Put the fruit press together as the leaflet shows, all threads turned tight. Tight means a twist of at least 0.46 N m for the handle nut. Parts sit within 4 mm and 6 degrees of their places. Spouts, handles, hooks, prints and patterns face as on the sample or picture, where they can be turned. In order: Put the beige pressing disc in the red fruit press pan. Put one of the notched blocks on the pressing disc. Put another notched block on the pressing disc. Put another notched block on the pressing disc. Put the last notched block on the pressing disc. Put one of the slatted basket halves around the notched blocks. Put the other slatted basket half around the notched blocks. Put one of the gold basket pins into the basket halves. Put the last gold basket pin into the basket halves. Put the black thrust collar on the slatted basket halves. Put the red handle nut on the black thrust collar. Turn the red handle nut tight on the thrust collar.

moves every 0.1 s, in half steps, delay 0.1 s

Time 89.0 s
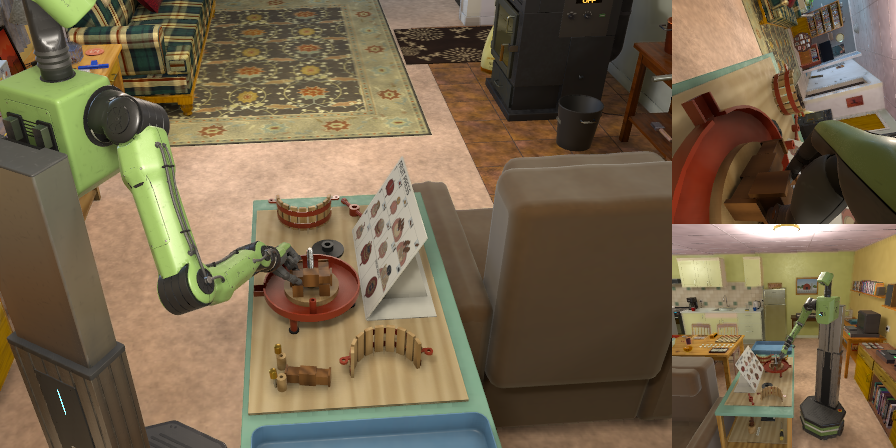C535 R472789605559580512490492599011t515528624i515564625m507545563r490543556e424722513

R501500498
hold
hold
R499500502
R499502502499500497500
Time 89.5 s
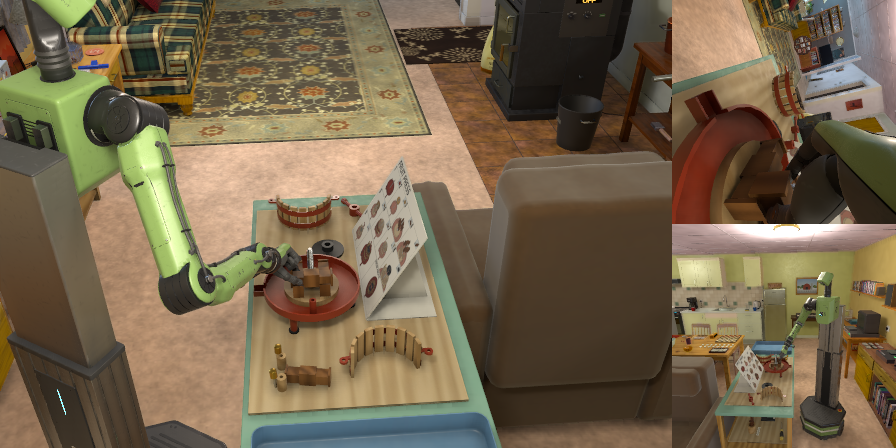C535 R472789605560579513489492599011t515528624i515564625m507545563r490543556e425721513

R499502502
hold
R499500502500500500500
hold
Rt504533486i506467484
Rt501512497i502488497
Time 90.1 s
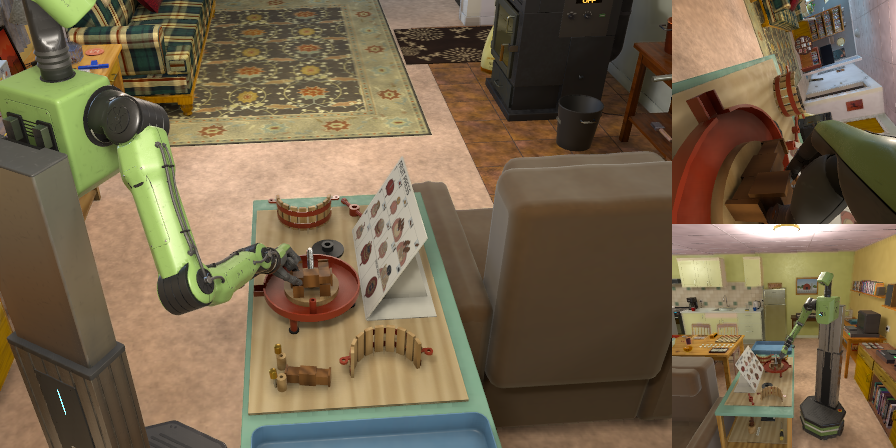C535 R472790605560579513489492599011t515528624i515564625m507545563r490543556e424722513

Rt500499500i500501500
Rt500498500i499502500
Rt500498500i500503500
Rt500497500i500504500
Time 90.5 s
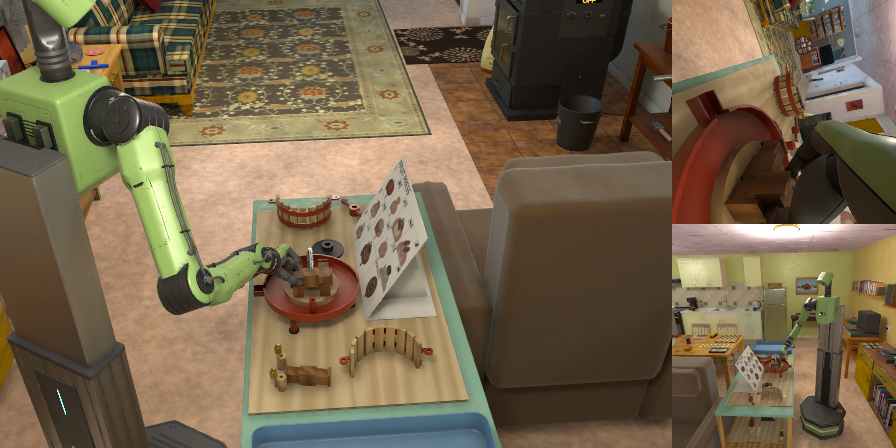C535 R472790605560579513489492599015t515525624i515566626m507545563r490543556e424722513

Rt500493500i500508500m500499505r500498504
Rt500495500i500506500m500499506r500497506
Ri500503500m500500506r500498508
Rt500500501m500500506
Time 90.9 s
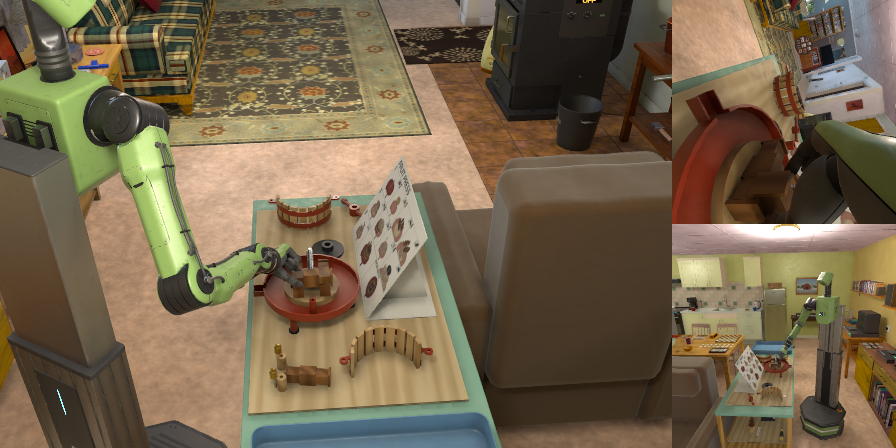C535 R472790605560579513489492599023t515520624i515573626m507544567r490541559e424722513

Rt500501500m500500505r500500504
Rt500501500
Rm500500502
hold
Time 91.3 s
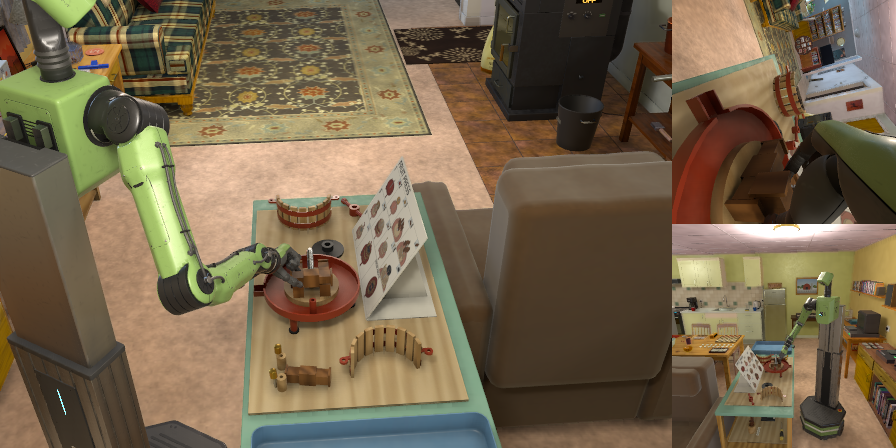C535 R472790605560579513489492599023t515520624i515574626m507544574r490540566e424722513

hold
R501478498499500502500
R500458496498498503500t500496500i500504500
R486454477498492508500
R470464458495486511500
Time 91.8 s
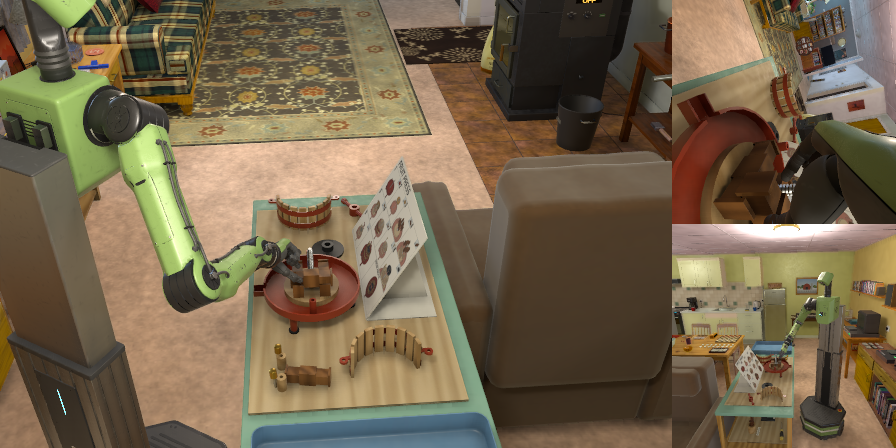C535 R472784604559580513488493599026t515519624i515576626m507544574r490540566e428718511

R458486434494484517500
R457510422493486524500
R473534413492492525500
R497548414493500524500
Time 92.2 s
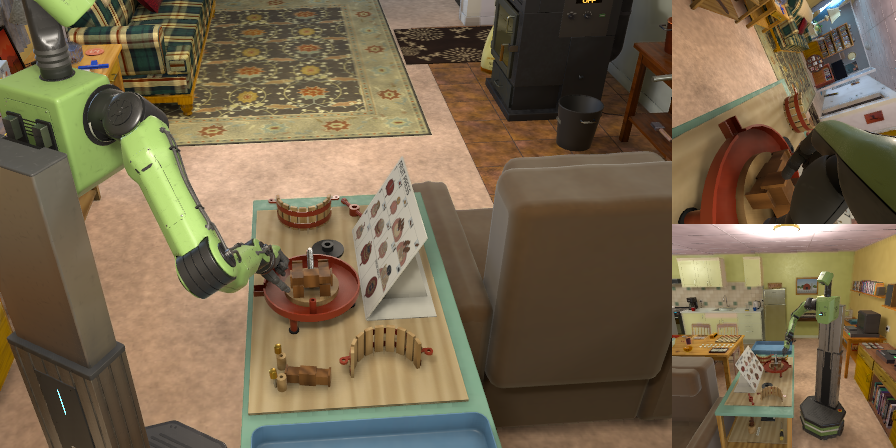C535 R463783590546588515478495597029t515517624i515578626m507544574r490540566e438701502

R516552413496508521500
R526552412498512518500
R529546410500514516500
R526540408499516516500
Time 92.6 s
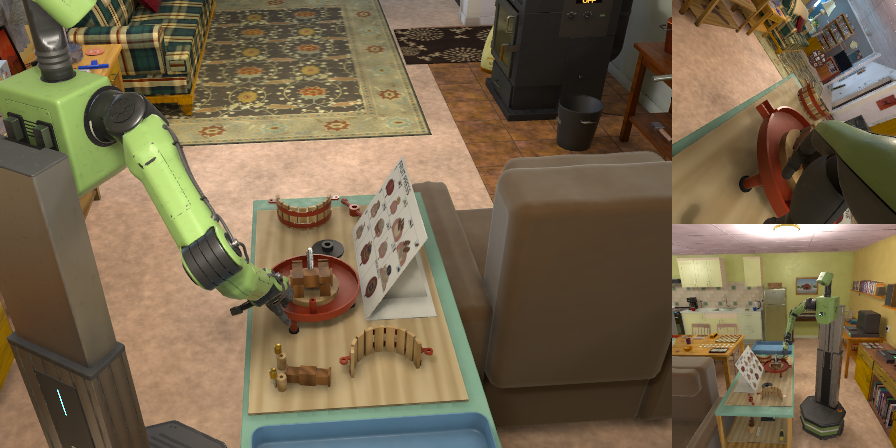C535 R466794572533594510484494599029t515517624i515578626m507544574r490540566e441694499

R523536406500516516500
R520530407499514516500
R512526418500514512500
R506522440501512506500
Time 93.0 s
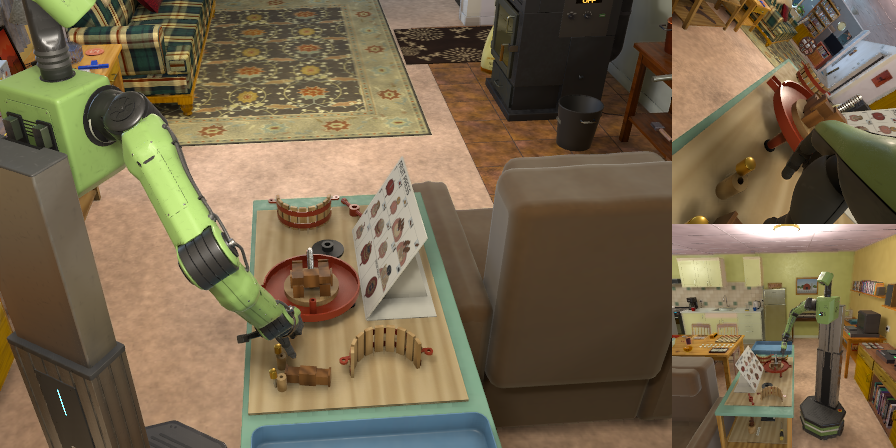C535 R470801552523597508496493600029t515517624i515578626m507544574r490540566e440693498

R501514468
R499504490500502500500
hold
hold
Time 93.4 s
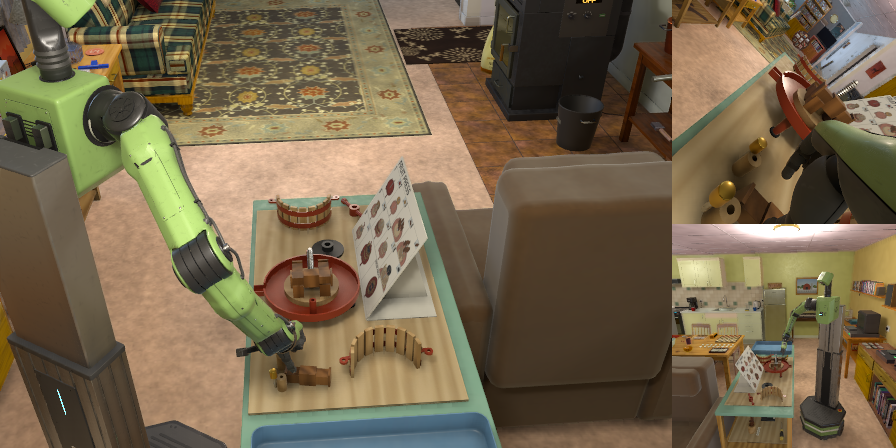C535 R471804546521597507500492600029t515517624i515578626m507544574r490540566e438694497

hold
hold
R498514499501504494500
R498530499504508490500
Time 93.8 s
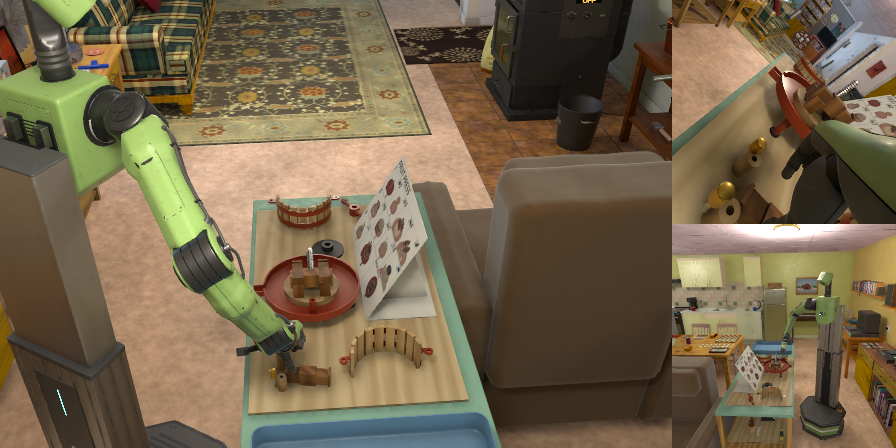C535 R471804546522597507500492600029t515517624i515578626m507544574r490540566e438694497

R498538499505510489500
R497536501502508489500
R497534501501506491500
R497530501500506493500
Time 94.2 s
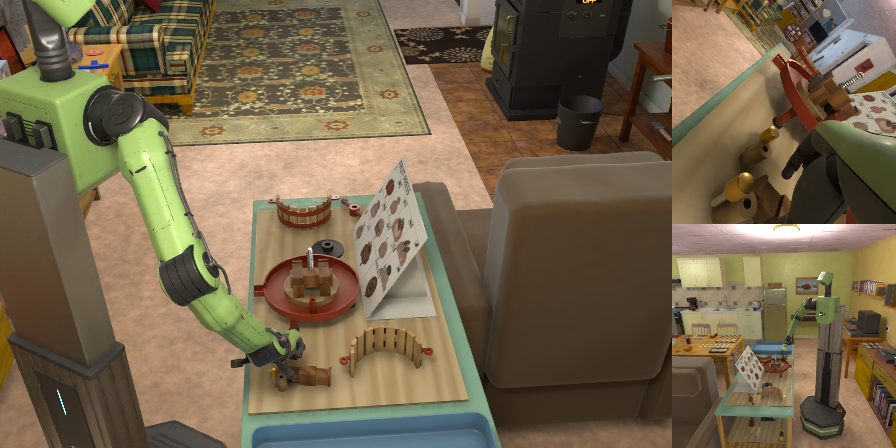C535 R471812546530595508506490599029t515517624i515578626m507544574r490540566e429705499

R500524500501504494500
R500518500500504496500
R499510502
hold
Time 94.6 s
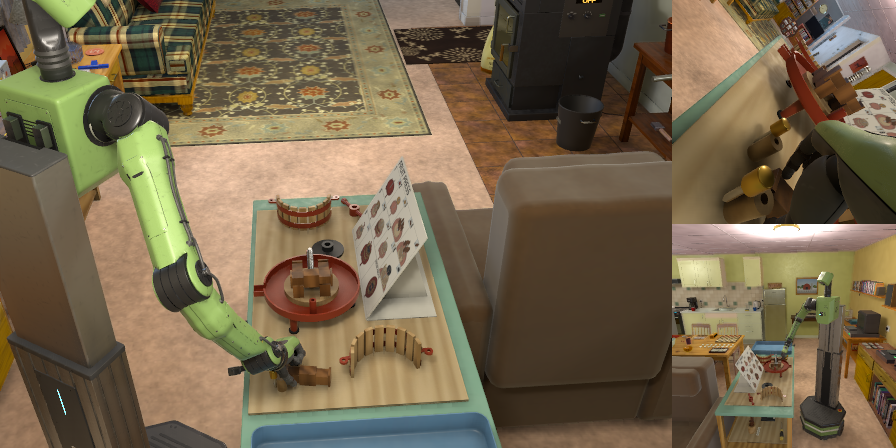C535 R471816546533594507508489599029t515517624i515578626m507544574r490540566e426709502

hold
Rt500505500i500495500
Rt500506500
Rt500506500i500494500
Rt500505500i500494500
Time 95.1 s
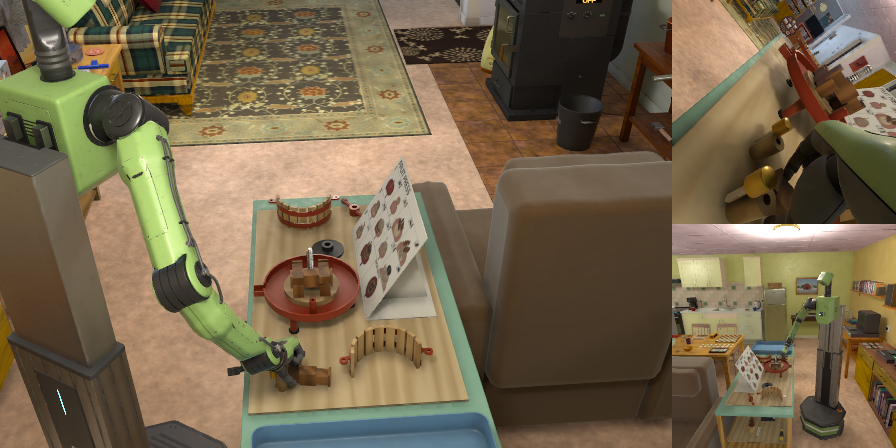C535 R471816546533594507508489599023t515520624i515574626m507544574r490540566e425709502

Rt500504500i500494500
Rt500504500i500494500
Rt500504500i500494500
Rt500505500i500494500
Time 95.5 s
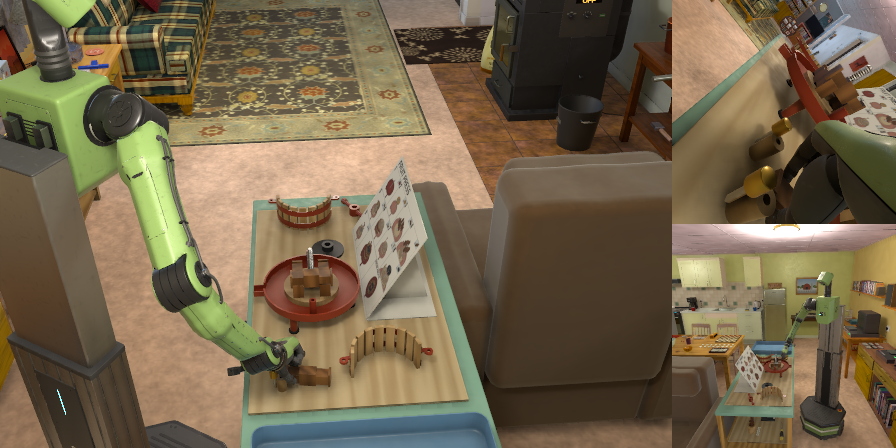C535 R471816546533594507508489599015t515525625i515567626m507544574r490540566e426709502

Rt501516496i502484495m500500499r500501499
Rt504532487i506469485m500500497r500500497
Rt506544477i509458475
R500500500t506543478i509460477m500500497r500500497
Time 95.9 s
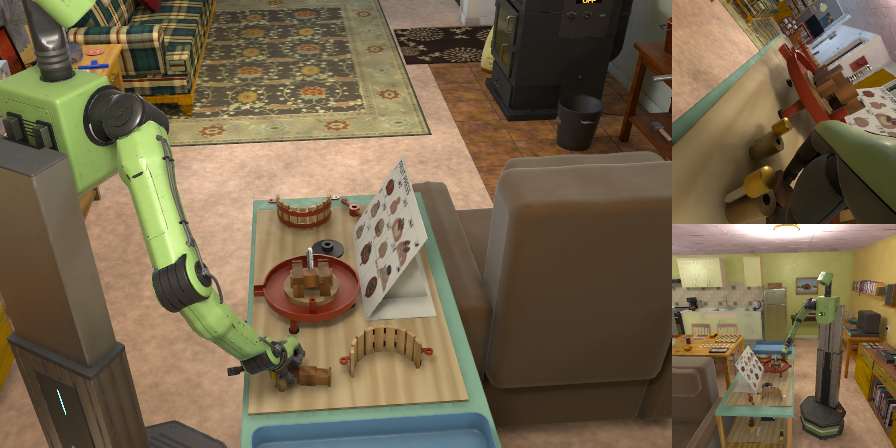C535 R471816546533594507508489599011t515527625i515564625m507544573r490540564e426709501

Rt506544478i509459477m500500497r500500497
Ri509458476m500500497
Rt505542479m500500497r500500497
hold
Rm500500497r500501497
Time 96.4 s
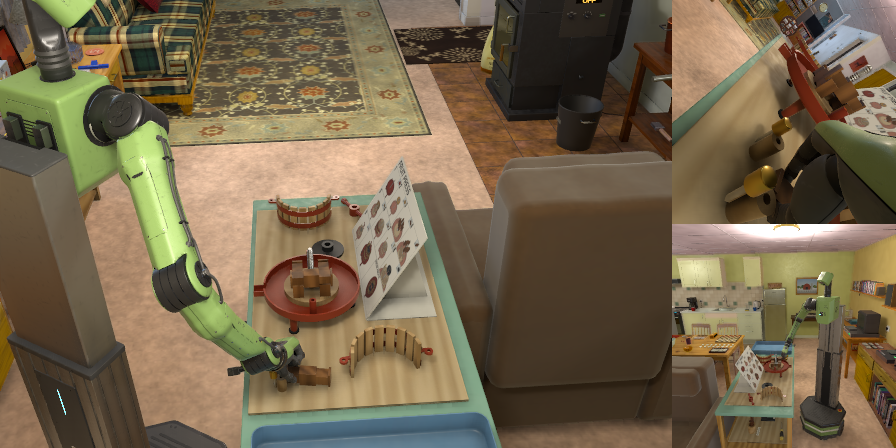C535 R471816546533594507508489599010t515529624i515565625m507544568r490540559e426709502

hold
R500498500m500500497
Rm500500497r500501499
hold
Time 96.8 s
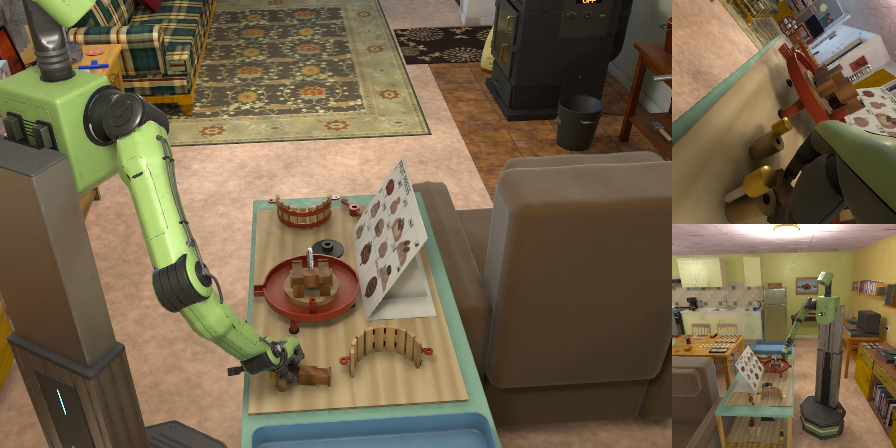C535 R471816546533594507508489599010t515529624i515565625m507544565r490541557e426709501

hold
R506492506500498500500m500501499r500501499
R511482509499498502500
R511468509499496506500
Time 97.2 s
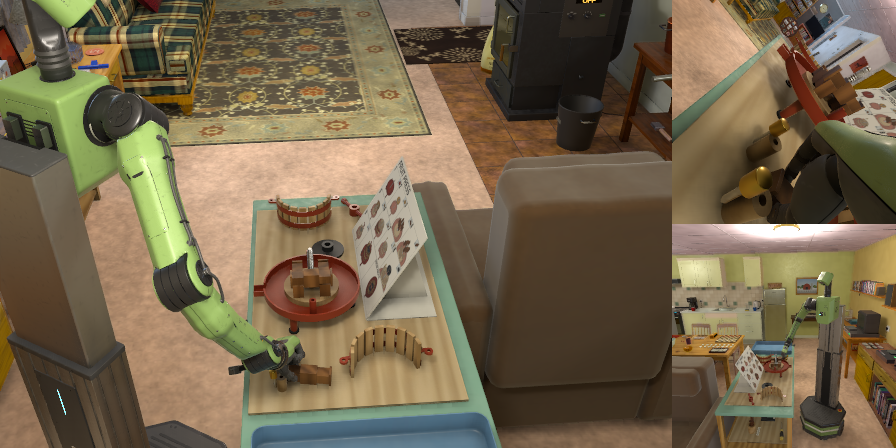C535 R471815547533594508508489599010t515529624i515565625m507545563r490542556e426709501

R508458510498494511500
R507450530496494510500
R507448554494496510500
R501446575492500509500
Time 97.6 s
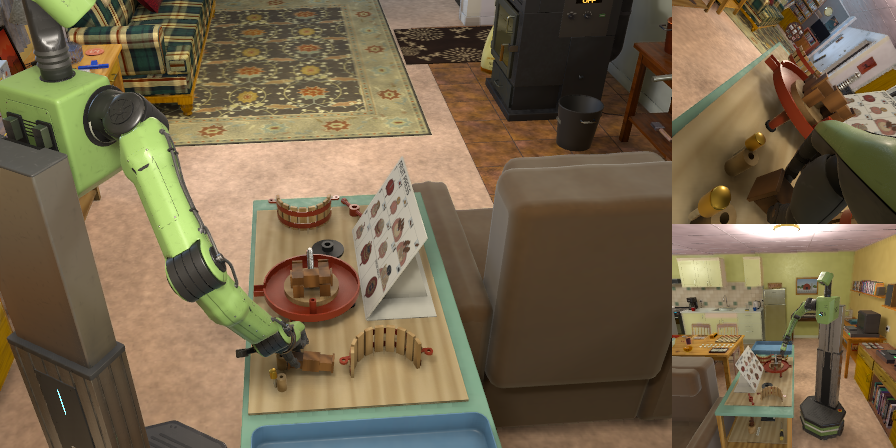C535 R473805553526597506505493600011t515529624i515565625m507545562r490543556e437698499

R493446585491504506500
R488458570493504503500
R491478534
hold
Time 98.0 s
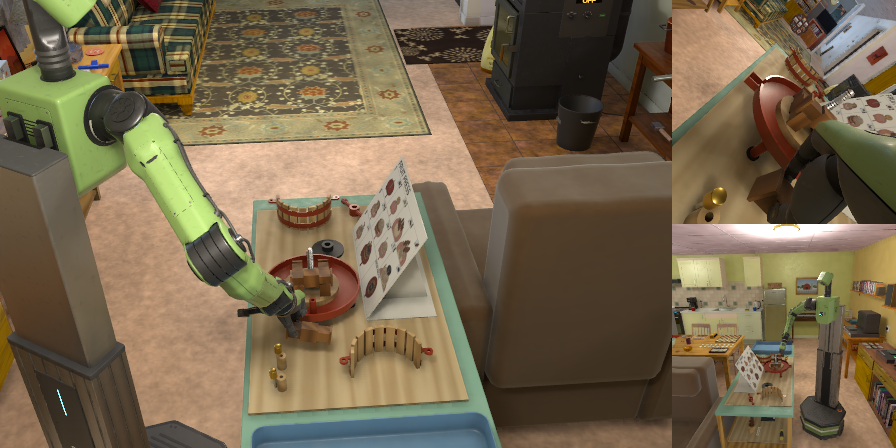C535 R471797566522597500507498600011t515529624i515565625m507545562r490543556e444692500

hold
hold
hold
hold
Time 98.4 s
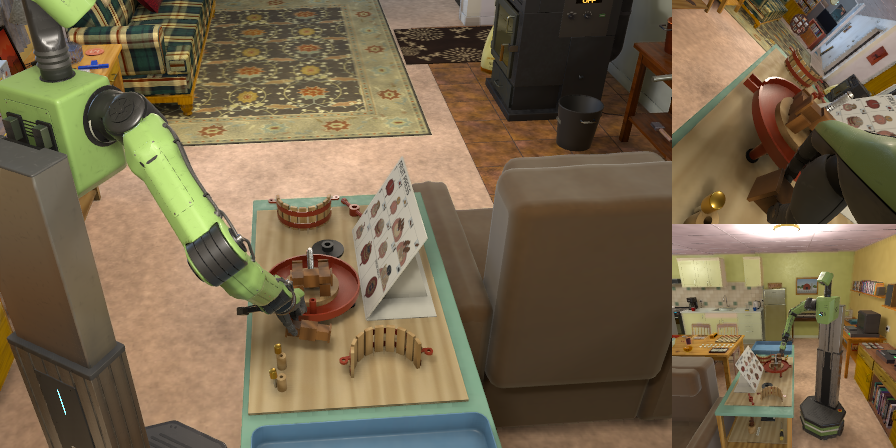C535 R471797566522597501507498600011t515529624i515565625m507545562r490543556e444692500

R500500500
hold
R501502498
hold
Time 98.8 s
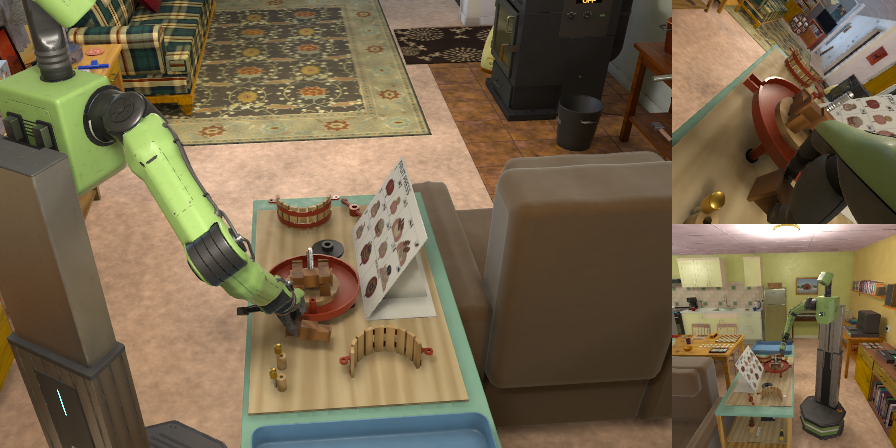C535 R472797566523597501507497600011t515529624i515565625m507545562r490543556e444693500

R500500500
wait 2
R492482525497502501500
R480462551493504500500
R468444567492506502500
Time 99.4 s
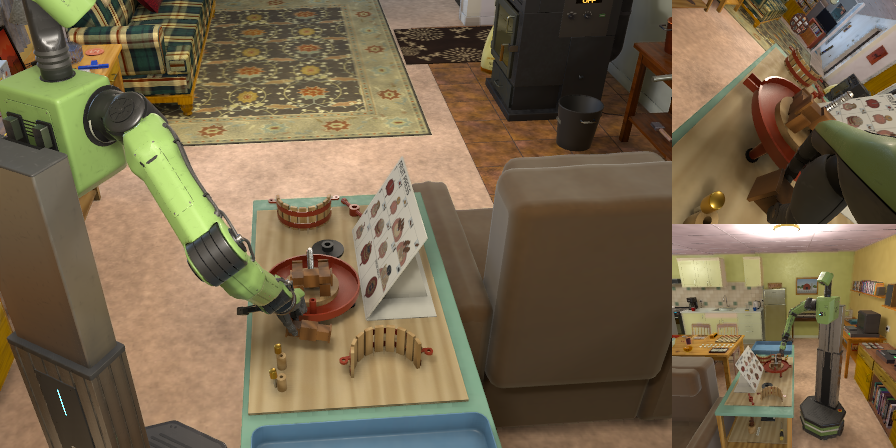C535 R471796567522597500507498600011t515529624i515565625m507545562r490543556e444692501

R464436567492508502500
R460430562493508500500
R458428554494508499500
R460436539496508500500
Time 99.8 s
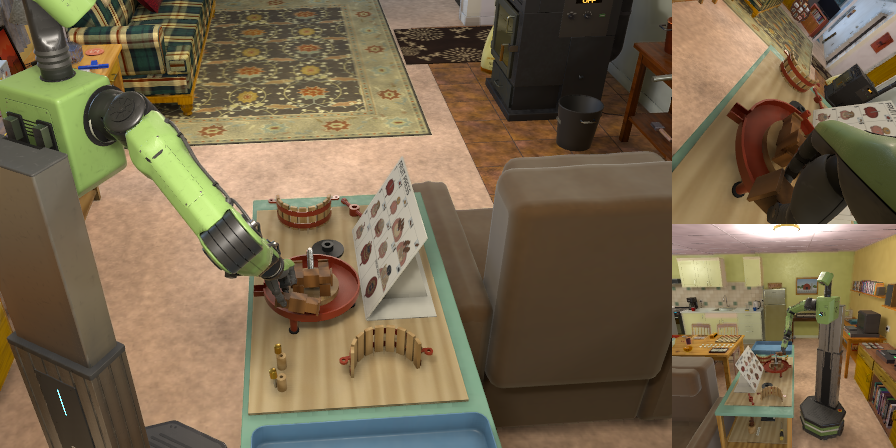C535 R463781582522597492513505599011t515529624i515565625m507545562r490543556e453686504

R467450527497506498500
R483472513
R494490506
hold
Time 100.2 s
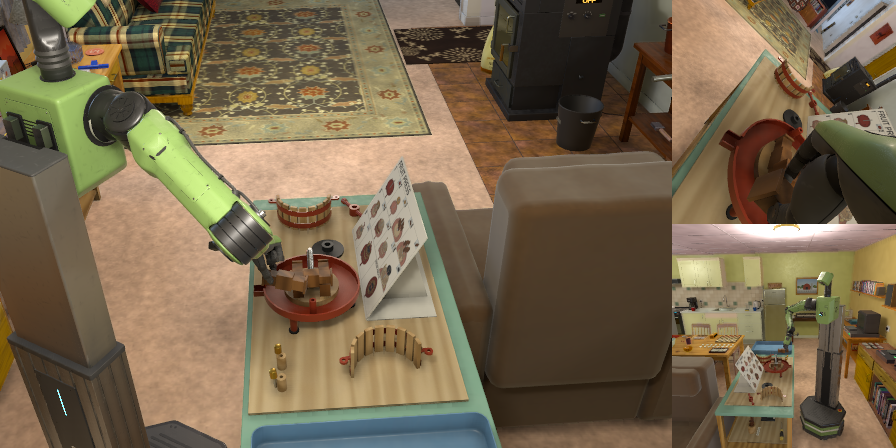C535 R457773586522597490517507598011t515529624i515565625m507545562r490543556e455685506

hold
hold
R500500500
B500500507
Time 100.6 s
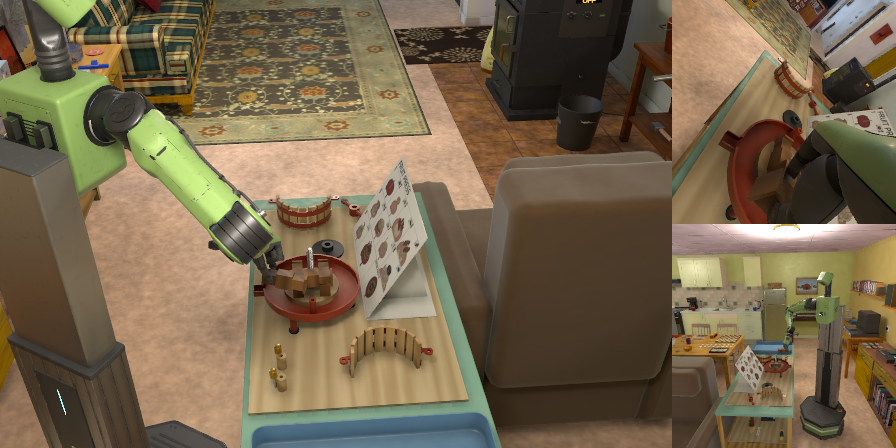C535 R457773586522597490517507598011t515529624i515565625m507545562r490543556e455685506

B500500520
B500500536
B500500549
B500500560
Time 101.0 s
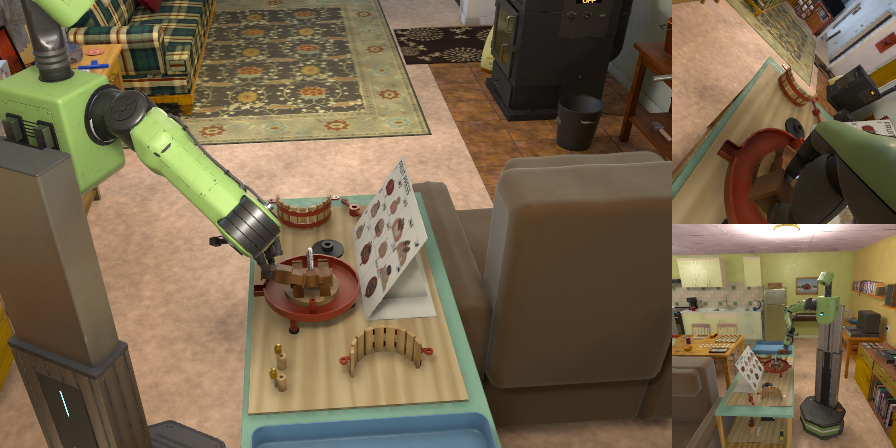C535 R456773593523597491510507599011t515529624i515565625m507545562r490543556e458685511

B500500568
R499498502 B500500574
B500500577
B500500576
